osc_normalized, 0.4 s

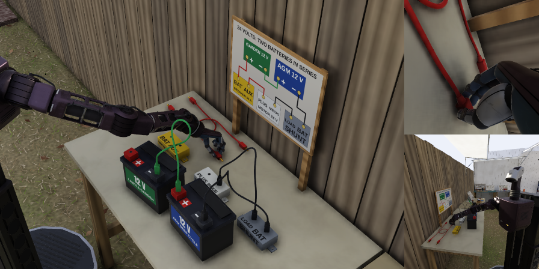R 459 -641 816, -26 -45 -85, 83 -55 4, 11, tips 13 26 105, 21 50 106, 6 50 105, -8 33 49, -18 33 45. Base. Camera -838 -1191 2115, 69 32 -65, 42 -91 0

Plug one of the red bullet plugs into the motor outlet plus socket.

[-0.018, 0.017, 0.351, -0.006, -0.077, 0.079, 1.00, -0.005, -0.029, 0.016, -0.002, 0.009, 0.005, 0.000, 0.008, 0.005, 0.000, 0.006, -0.005, -0.001, 0.006, -0.005, 0.000, 0.000, 0.000]
